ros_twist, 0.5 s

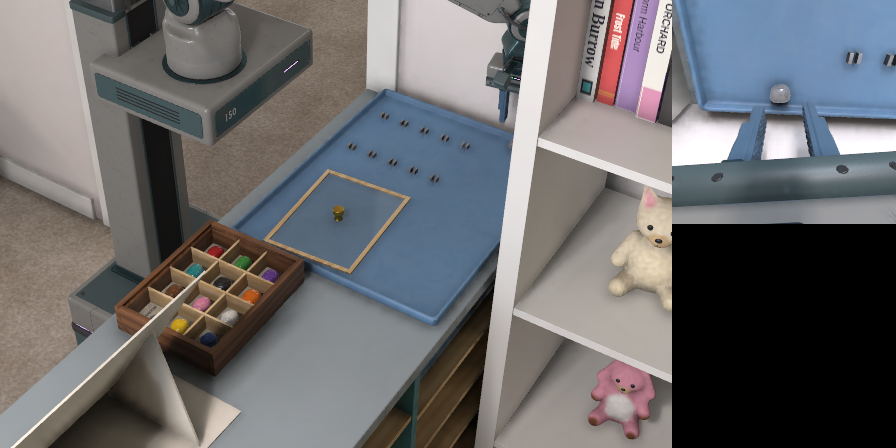R 642 189 81, -1 7 -100, -99 -14 0, 34. Base. Camera 1302 -1418 1291, -42 63 -65, 84 55 0

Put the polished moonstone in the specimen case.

twist: {linear: {x: 0.004, y: 0.010, z: -0.009}, angular: {x: 0.00, y: 0.01, z: 0.01}}
gripper: {position: 0.034}
cmd_vel: {linear: {x: 0.000, y: 0.000}, angular: {z: 0.000}}
